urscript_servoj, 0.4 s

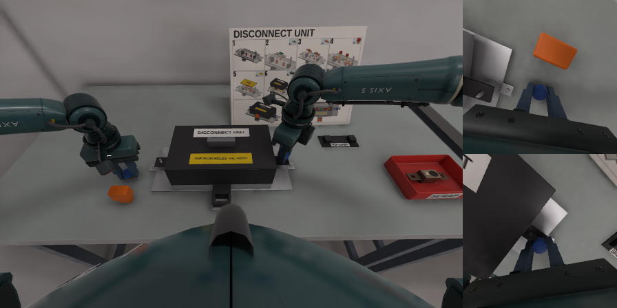R joints 98 37 -109 103 -87 75 -167, 446 -146 52, 0 -1 -100, 79 -61 0, 26. L joints 103 59 -123 112 -92 67 62, 410 285 13, 0 0 -100, -19 98 0, 26. Torso joints 402. Base. Head 0 50. Camera 106 0 460, 64 0 -77, 0 -100 0
servoj([1.7049, 0.6399, -1.9070, 1.8050, -1.5230, 1.3072, -2.9113]) # right
rq_move(195) # right
servoj([1.7917, 1.0341, -2.1470, 1.9505, -1.6109, 1.1742, 1.0853]) # left
rq_move(194) # left
set_torso([0.402])
set_base([0.000, 0.000, 0.0000])
set_head([-0.0009, 0.8727])

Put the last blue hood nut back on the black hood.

servoj([1.6999, 0.6396, -1.9095, 1.8030, -1.5261, 1.3013, -2.9116]) # right
rq_move(218) # right
servoj([1.8142, 1.0439, -2.1336, 1.9603, -1.5920, 1.2029, 1.0793]) # left
rq_move(217) # left
set_base([0.000, 0.000, 0.0001])
